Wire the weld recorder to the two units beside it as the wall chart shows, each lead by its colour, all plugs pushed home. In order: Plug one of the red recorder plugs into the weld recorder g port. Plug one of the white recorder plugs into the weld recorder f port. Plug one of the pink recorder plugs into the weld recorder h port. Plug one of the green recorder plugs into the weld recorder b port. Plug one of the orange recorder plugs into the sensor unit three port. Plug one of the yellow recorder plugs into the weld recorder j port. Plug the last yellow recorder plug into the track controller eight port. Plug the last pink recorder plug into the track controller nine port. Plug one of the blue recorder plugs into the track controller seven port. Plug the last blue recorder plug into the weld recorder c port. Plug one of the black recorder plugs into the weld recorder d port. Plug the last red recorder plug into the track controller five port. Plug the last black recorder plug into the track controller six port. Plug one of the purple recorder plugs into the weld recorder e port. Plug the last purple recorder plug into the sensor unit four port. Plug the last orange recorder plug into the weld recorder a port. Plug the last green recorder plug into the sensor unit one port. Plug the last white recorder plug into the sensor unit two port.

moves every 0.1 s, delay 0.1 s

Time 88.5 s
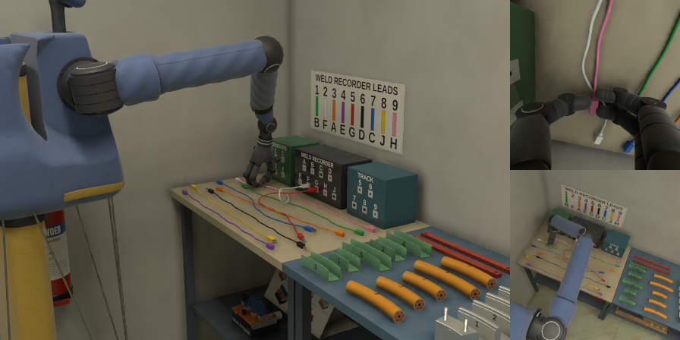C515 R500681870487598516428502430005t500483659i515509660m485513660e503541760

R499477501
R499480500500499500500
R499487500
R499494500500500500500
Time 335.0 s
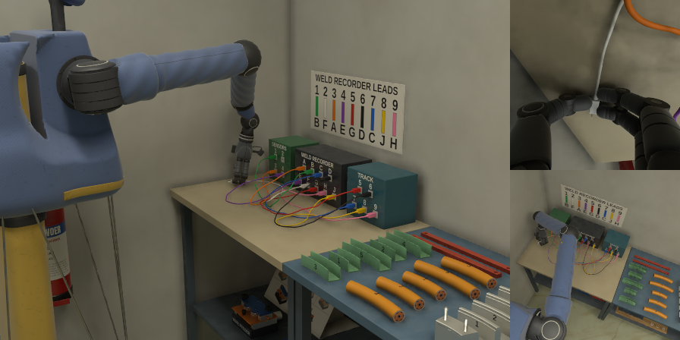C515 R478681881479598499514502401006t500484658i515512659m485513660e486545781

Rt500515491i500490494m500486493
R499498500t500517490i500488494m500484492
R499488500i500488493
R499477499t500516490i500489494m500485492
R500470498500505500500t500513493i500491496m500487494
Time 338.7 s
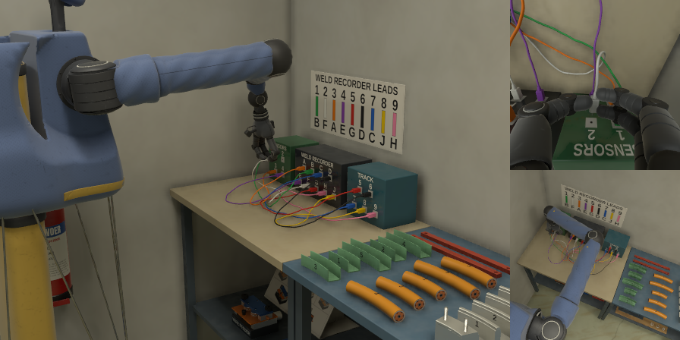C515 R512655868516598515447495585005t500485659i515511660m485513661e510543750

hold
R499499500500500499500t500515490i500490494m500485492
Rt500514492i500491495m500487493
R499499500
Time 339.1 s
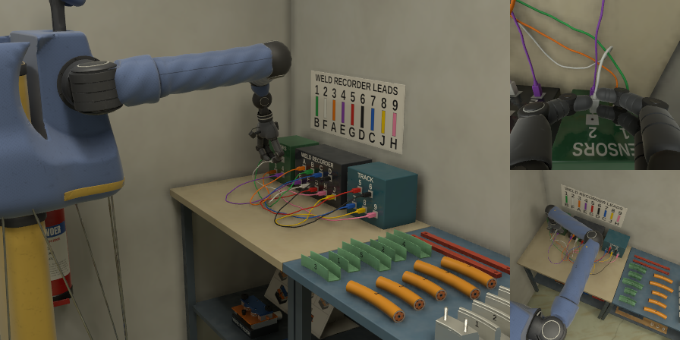C515 R515656869516598515446496584005t500484659i515511660m485513661e509544751

R499499500
R502500502
R505500505
R506500506501500499500
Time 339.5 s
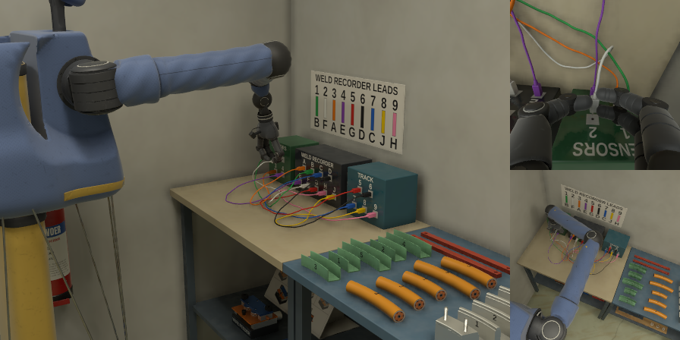C515 R515656870516597515446496584005t500485660i515511660m485513661e509544752

R506499505
Rt500514491m500486493
R504499502500500500500t500516490i500489494m500485492
Rt500518489i500487493m500483491
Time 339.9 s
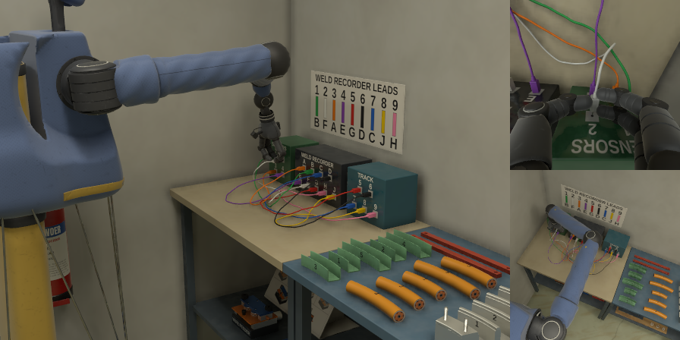C515 R517656871517597516446496584005t500485660i515511660m485513661e509545753

Rt500518488i500487492m500483490
R503499502
R500499501
R497499499
R494499497
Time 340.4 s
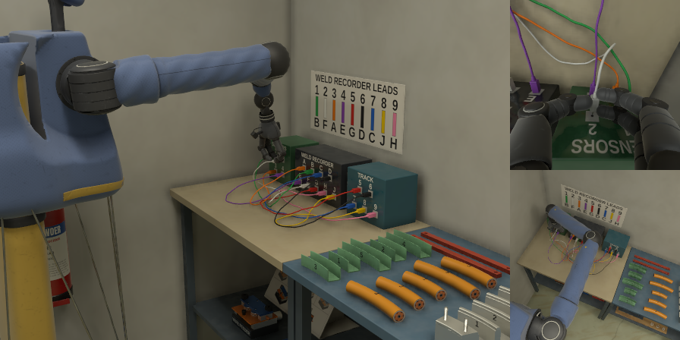C515 R517656871517597516446496584005t500485660i515511660m485513661e509545753

R492499496t500517489i500488493m500484491
R493497497t500514491i500490495m500487493
hold
hold
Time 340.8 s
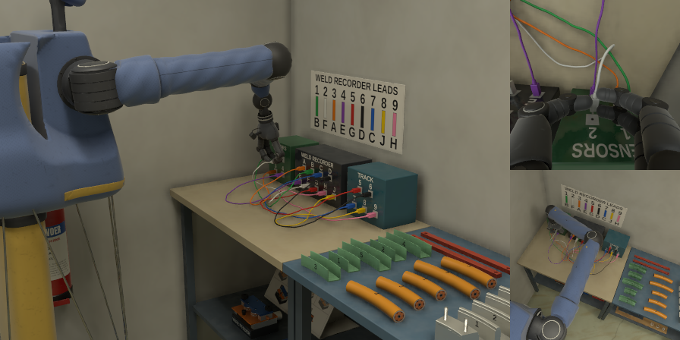C515 R515657870517597516446495584005t500485660i515511660m485513661e509545751

hold
R500500502500495500500
R501501503500491500500
R502500504500491500500
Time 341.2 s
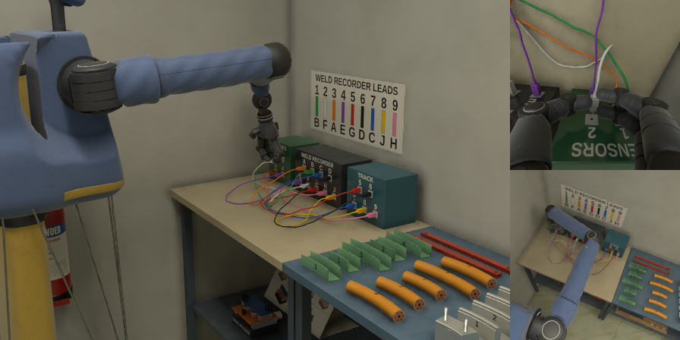C515 R515657870516597516444496583005t500485660i515511660m485513661e509545751

R503500504500493500500
R504499504
R505499504
R504499504t500515491i500490494m500486493
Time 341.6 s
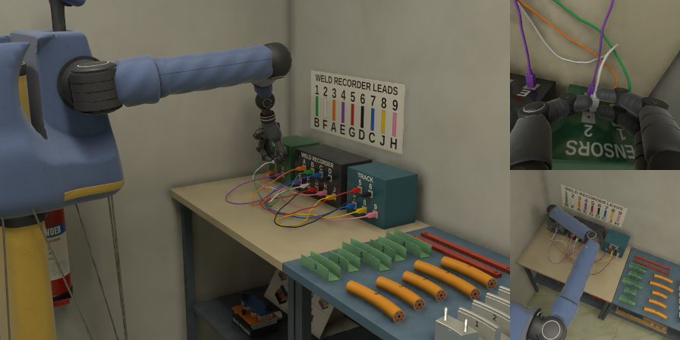C515 R516657871514597517436496577005t500485660i515511660m485513661e509545751

Rt500516489i500488493m500485491
R504500503t500518488i500487492m500483490
hold
R503499502
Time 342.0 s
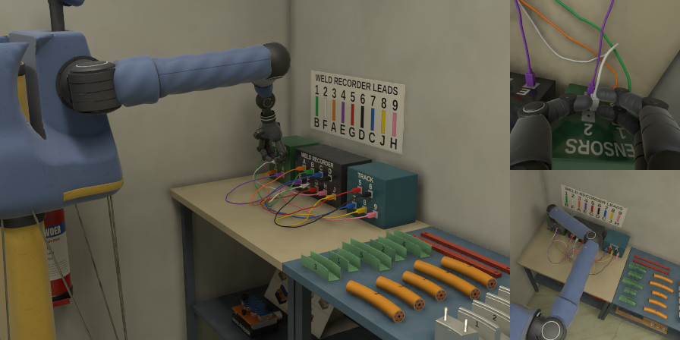C515 R517657872514597518436496577005t500485659i515511660m485513661e509545752

R500499501
R497499499
R494499498e499498502
R491499496t500517489m500484491
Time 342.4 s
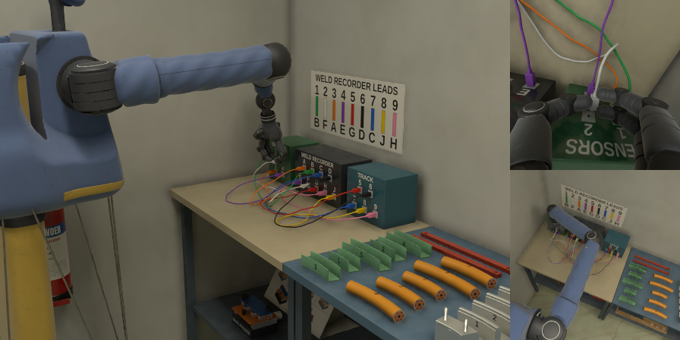C515 R517657871514597518436495577005t500485659i515511660m485513661e509545751

Rt500515491i500490494m500486492
Rt500514492m500487493
R498498500499500500500
hold
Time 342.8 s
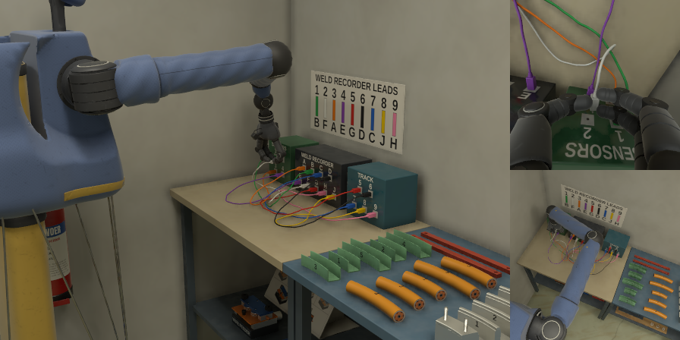C515 R515657870515597518436496577005t500485660i515511660m485513661e510544751

hold
R499498500501503498500
R500497500503506496500
R501497501504508495500
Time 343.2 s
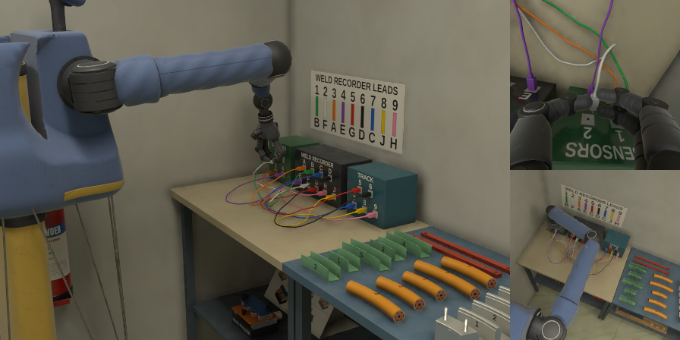C515 R515657871517597518438496579005t500485660i515511660m485513662e509544751

R502497501504509494500
R502498502502506496500t500515491m500486492
R504498503501503498500
R505499503t500514491
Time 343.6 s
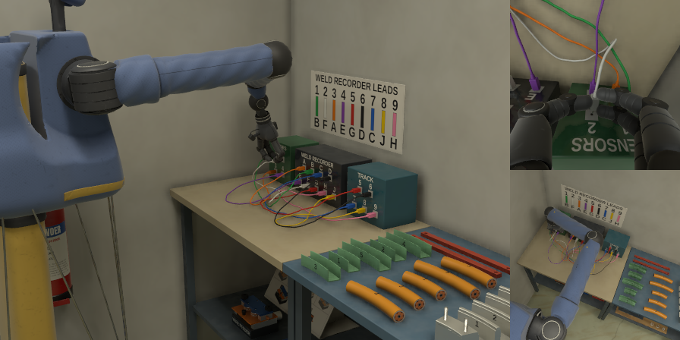C515 R517656871524595520446496584005t500485660i515511660m485513662e510544751

R505499503m500487493
R506499503500500499500t500515490i500489493m500485492
Rt500517489i500488492m500484491
Rt500519488i500486492m500483490
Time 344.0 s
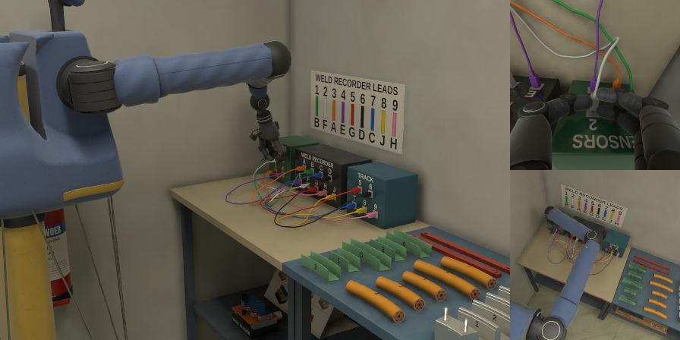C515 R518656872525595520447496585005t500485659i515511660m485513661e509544751

hold
R500499501
R503500503
R506500505
R509499506
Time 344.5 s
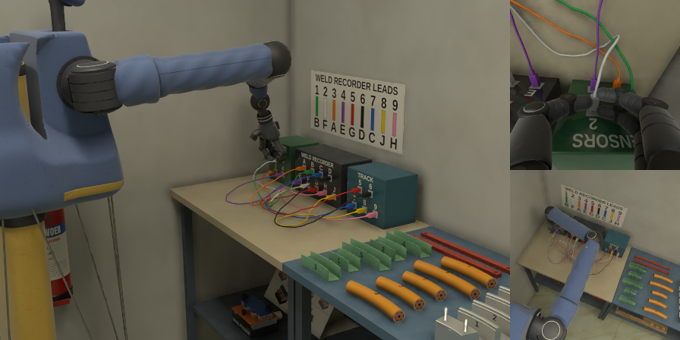C515 R519656872525595520447496585005t500485660i515511661m485513661e509544751

R511500507
hold
hold
R505500504
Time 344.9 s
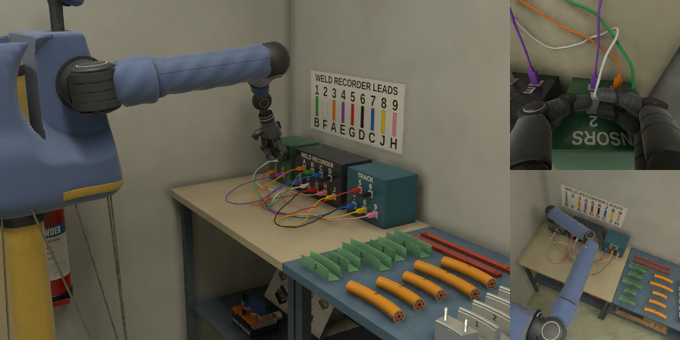C515 R520656873525595520447497584005t500485659i515511660m485513661e509545752

R504500503
hold
hold
hold
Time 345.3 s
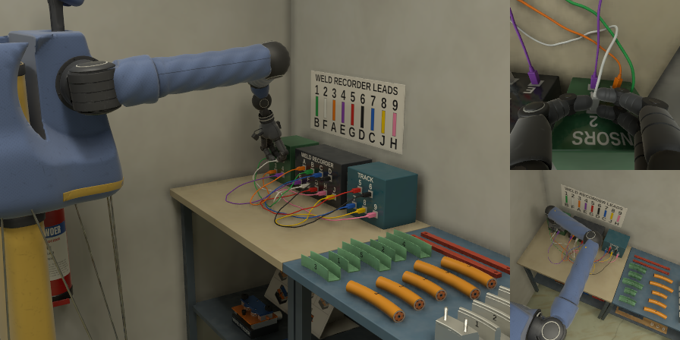C515 R520656873525595520447497585005t500485659i515511660m485513661e509545752

R507500505
R510500507
hold
hold
R507500505
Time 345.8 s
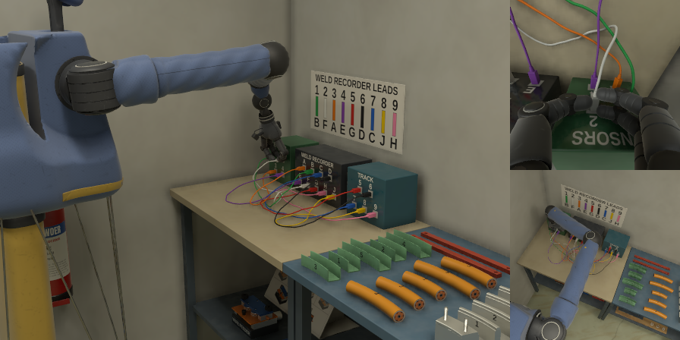C515 R520656873525595519447497584005t500485659i515511660m485513661e509545753

R504500503
hold
hold
R502500502t500518488
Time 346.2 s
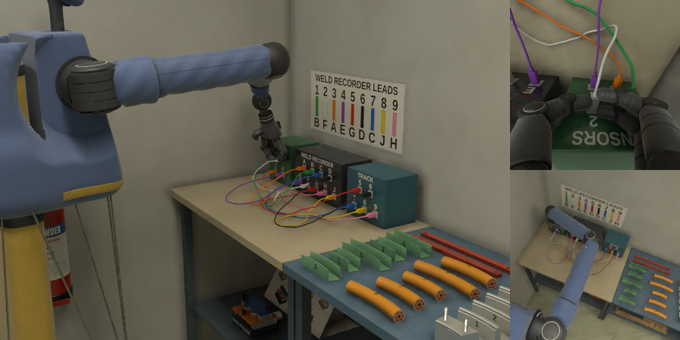C515 R520656873525595520447497585005t500485659i515511660m485513661e509545752

R501500502t500513491i500492494m500489493
R500500501t500501497i500503498m500500497
Rt500493501i500510500m500508499
Rt500491501i500511501m500509500
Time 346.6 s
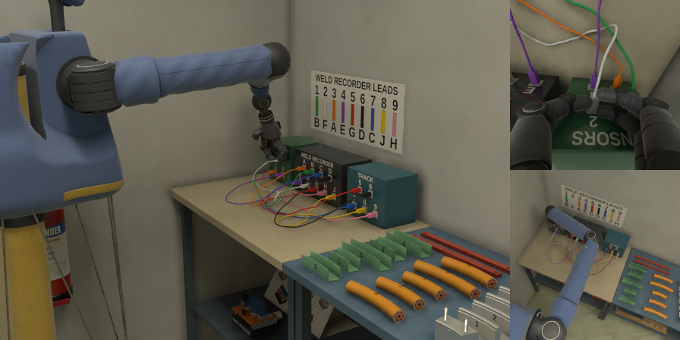C515 R520656873525595520447496585006t500484659i515512659m485514661e509545752

Rt500491501i500512502m500510500
Rt500496499i500507501m500507500
R498497500t500500499i500501500m500506501
R496492499498500501500e496495506
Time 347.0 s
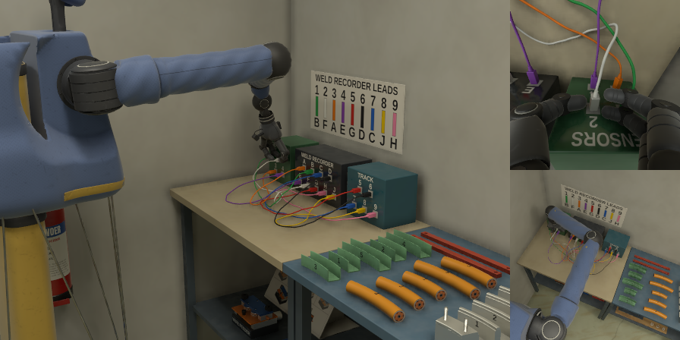C515 R520656873525595520447496584025t500475659i515524660m485523659e509545752

R495487498496500502500e494491508
R493482497495499503500m500498500
R492480496494499504500m500497500
R493481497494499504500m500497500e490487514
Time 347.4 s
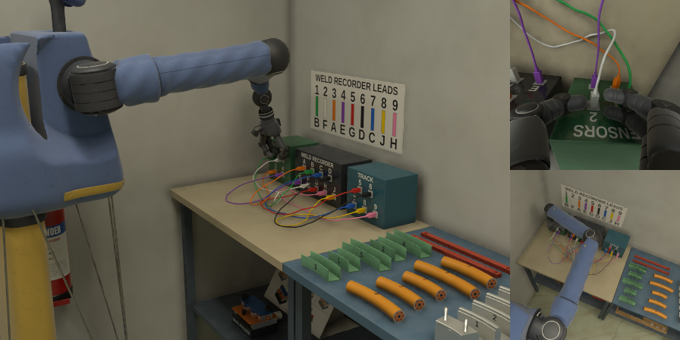C515 R519652872523596516446498584025t500476659i515522660m485526660e508541753

R494485498495499503500m500498500e490486513
R496491499e493492510
R498496499498500501500
R499499499499500500500
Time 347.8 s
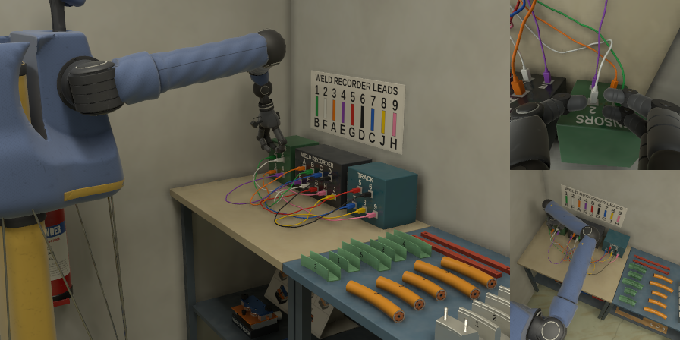C515 R517646871519598510445501584024t500476659i515522660m485523660e505535756

hold
hold
R490495497e498493501
R482490492e497480499
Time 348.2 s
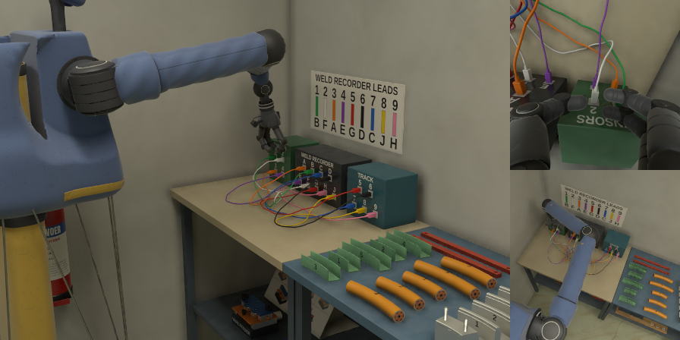C515 R517646870518598510445502584024t500476659i515522660m485522660e505535757

R479479490e498476495
R483469490500501500500e496469494
R497459488501502500500e497462488
R513454485501502499500e500464483
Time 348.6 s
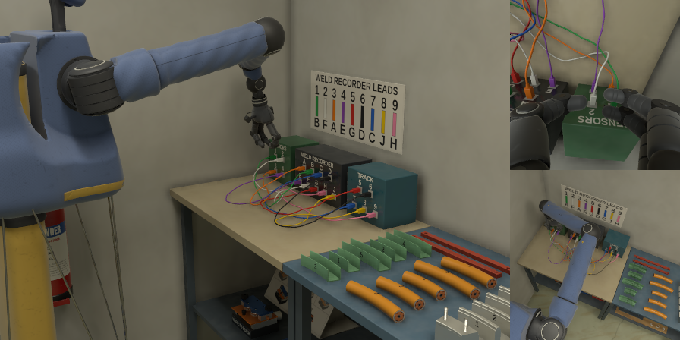C515 R510639867519598510446502584024t500476659i515522660m485522660e504524754

R530457479501503499500e507476474
R541464473501503499500t500497500i500503500m500503500e511484469
R547471470501503499500t500489500i500511500m500511500e513488466
R545473471501503499500t500485506i500519511m500519511e511490469
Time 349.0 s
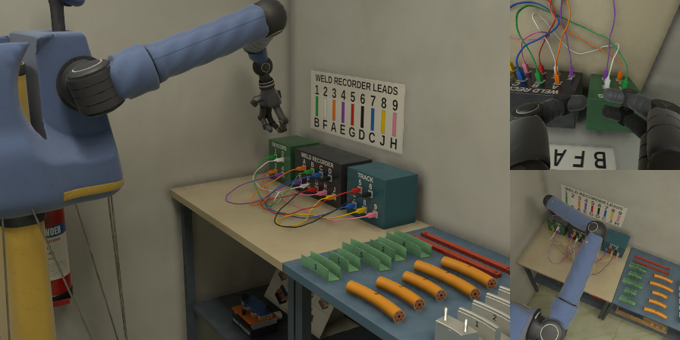C515 R521622858521597511449501586025t500476659i515523660m485523660e506512743

R536478477501503499500t500484511i500515511e508493476
R524484484t500490510i500510509m500510509
R511491493
R503496498
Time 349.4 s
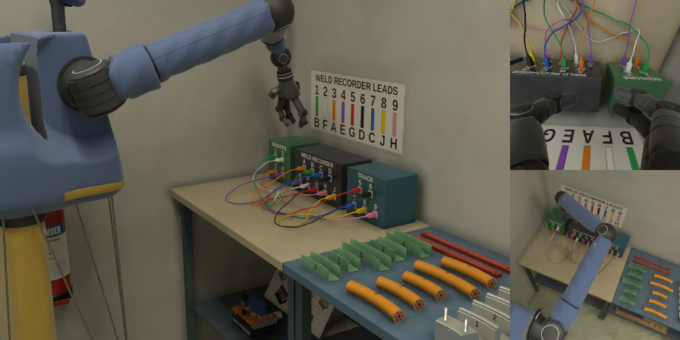C515 R537614848522597512452500588061t500458668i515541671m485542671e510507732

R499499500t500497502
Rt500499500
Rt500501499
Rt500502499
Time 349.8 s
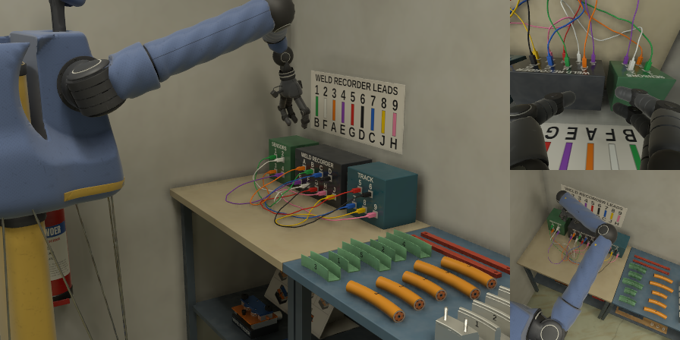C515 R538613848522597512452500588065t500455671i515542672m485542672e510507731

R500498497t500500499
R504498490499500499500t500499500
R510498479498500499500
R518499465497500498500e507498478
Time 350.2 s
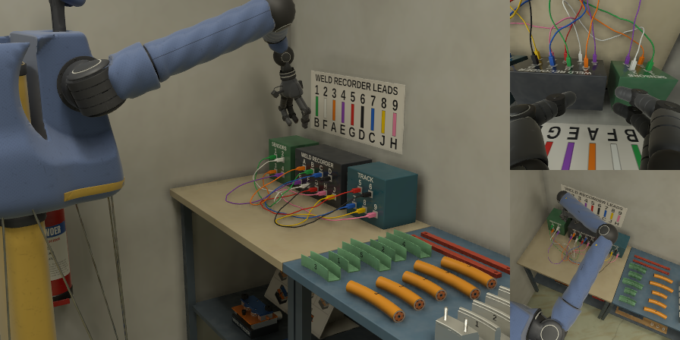C515 R539613846523597512452501588064t500456670i515542672m485542672e511507729

R524499454497501498500e509496470
R527498448496500498500e509496466
R526497448496500498500e509499467
R526499450495500498500e507499469
